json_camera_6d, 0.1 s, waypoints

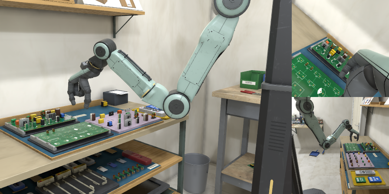R -275 25 1161, -4 97 23, -81 -17 56, 37, tips 20 17 149, 20 94 150, 7 52 90, -13 48 80. Base. Camera 418, 1 -98 -21
{"arm": {"position": [-0.275, 0.025, 1.161], "rotation": [-0.582, 0.159, -0.798, -0.812, -0.166, 0.559], "gripper": 0.037, "thumb": [0.020, 0.017, 0.149], "index": [0.020, 0.094, 0.150], "middle": [0.007, 0.052, 0.090], "ring": [-0.013, 0.048, 0.080]}, "base": [0.000, 0.000, 0.000]}

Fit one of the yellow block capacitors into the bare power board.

{"arm": {"position": [-0.245, 0.042, 1.211], "rotation": [-0.564, 0.167, -0.809, -0.825, -0.155, 0.544], "gripper": 0.019, "thumb": [0.020, 0.030, 0.149], "index": [0.020, 0.079, 0.150], "middle": [0.007, 0.052, 0.090], "ring": [-0.013, 0.048, 0.081]}, "base": [0.000, 0.000, 0.000]}
